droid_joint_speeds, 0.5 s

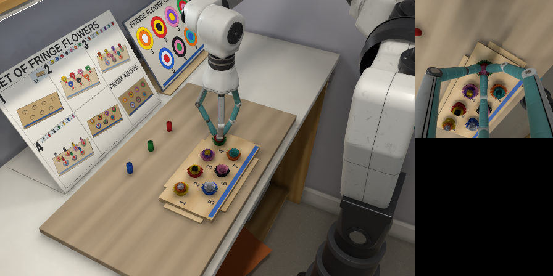R joints 103 41 -105 120 -89 79 75, 394 -89 65, 0 0 -100, -100 -4 0, 11, tips 0 -12 199, 10 6 199, -11 6 199. Torso joints 315. Base. Camera 10 626 756, 38 -65 -66, -86 -51 0

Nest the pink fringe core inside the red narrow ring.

[0.00, 0.00, 0.00, 0.00, 0.00, 0.00, 0.00, 0.92, 0.000, -0.007, 0.001, 0.014, 0.008, 0.005, -0.015, 0.007, 0.005, 0.000, 0.000, 0.000, 0.000]
